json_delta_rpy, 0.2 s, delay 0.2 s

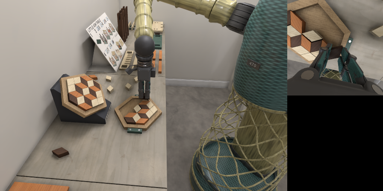R 592 -217 62, -1 0 -100, -49 -87 0, 30. Base. Camera 900 472 584, -33 -74 -58, -92 40 0

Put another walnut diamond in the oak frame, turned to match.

{"arm": {"position": {"x": 0.0, "y": 1.6, "z": -5.6}, "grip": 0.18}}
